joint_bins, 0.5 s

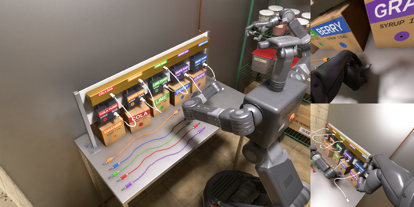R joints 125 87 -73 110 124 -74 8, 341 -310 458, 21 42 -88, 78 47 41, 18, tips 17 24 106, 17 70 108, 6 44 74, -10 40 66, -21 39 59. L joints 70 2 -91 82 29 -90 121, 512 -71 -2, 14 -20 -97, -83 -56 -1, 2, tips 18 -34 106, 18 -57 108, 6 -45 63, -10 -43 56, -22 -42 51. Torso joints 309. Base. Camera -332 967 1103, 61 -46 -64, -65 -76 -6

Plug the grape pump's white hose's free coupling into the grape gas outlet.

128 128 128 128 128 128 128 48 128 128 128 128 128 128 128 128 128 128 128 128 128 128 128 128 128 128 128 128 128 128 0 128 124 125 129 131 125 128 128 128 128 128 128 128 128 128 128 128 128 128
